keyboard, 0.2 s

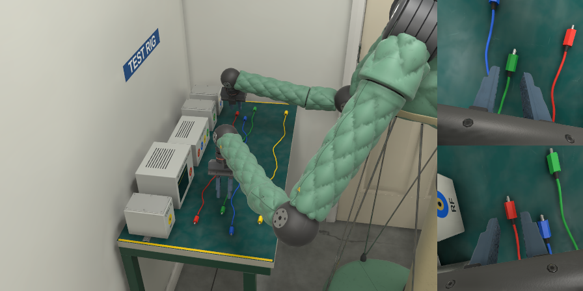R 27 1042 1800, 9 91 40, 97 0 -23, 28. L -35 1039 1181, -7 91 -41, -98 0 18, 28. Base. Camera 1878, -3 57 82, 100 5 0

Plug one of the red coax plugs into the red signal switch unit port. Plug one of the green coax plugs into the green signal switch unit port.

R> d1 f7 w2 L> a1 f5 s2
